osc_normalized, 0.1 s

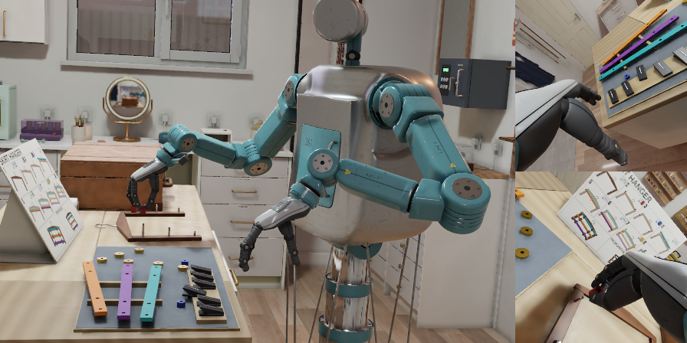R 459 -390 103, 0 0 -100, 97 -26 0, 9, tips 15 35 124, 24 57 126, 6 60 125. L 380 291 125, 0 0 -100, -100 0 0, 96, tips 15 12 123, 21 -106 124, 4 -106 125. Base. Camera 1002 1556 530, -41 -90 -15, -91 41 5

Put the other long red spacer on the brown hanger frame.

[0.000, 0.000, 0.000, 0.000, 0.000, 0.000, 1.00, 0.000, 0.000, 0.000, 0.000, 0.000, 0.000, 0.000, 0.000, 0.000, 0.000, 0.000, 0.000, 0.000, 0.000, 0.000, -1.00, 0.000, 0.000, 0.000, 0.000, 0.000, 0.000, 0.000, 0.000, 0.000, 0.000, 0.000, 0.000]
